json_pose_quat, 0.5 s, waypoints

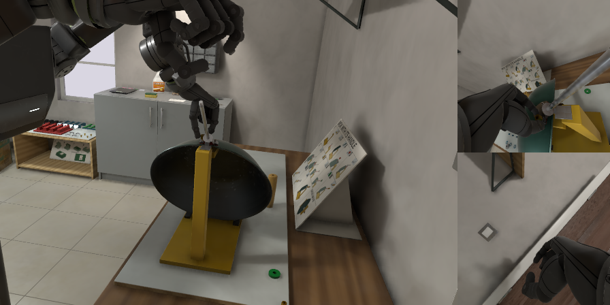R 601 -283 508, 64 0 -77, 77 0 64, 10, tips 14 23 90, 14 56 92, 5 36 62, -9 34 55, -18 33 50. L 508 98 319, 0 -1 -100, -77 -64 1, 5, tips 13 -27 105, 13 -52 106, 6 -36 58, -8 -35 52, -18 -33 47. Base. Camera 661 -631 538, -12 94 -33, 99 15 8
{"right": {"position": [0.601, -0.283, 0.508], "rotation": [0.240, 0.666, 0.664, 0.240], "gripper": 0.010, "thumb": [0.014, 0.023, 0.090], "index": [0.014, 0.056, 0.092], "middle": [0.005, 0.036, 0.062], "ring": [-0.009, 0.034, 0.055], "little": [-0.018, 0.033, 0.050]}, "left": {"position": [0.508, 0.098, 0.319], "rotation": [0.004, 0.905, -0.426, -0.001], "gripper": 0.005, "thumb": [0.013, -0.027, 0.105], "index": [0.013, -0.052, 0.106], "middle": [0.006, -0.036, 0.058], "ring": [-0.008, -0.035, 0.052], "little": [-0.018, -0.033, 0.047]}, "base": [0.000, 0.000, 0.000]}

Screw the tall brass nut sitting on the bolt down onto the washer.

{"right": {"position": [0.601, -0.282, 0.508], "rotation": [0.240, 0.666, 0.665, 0.240], "middle": [0.005, 0.036, 0.061], "little": [-0.018, 0.033, 0.049]}, "left": {"position": [0.508, 0.099, 0.320], "rotation": [-0.001, 0.951, -0.309, 0.000], "thumb": [0.012, -0.027, 0.105], "middle": [0.006, -0.036, 0.061], "ring": [-0.009, -0.035, 0.054], "little": [-0.018, -0.033, 0.049]}}
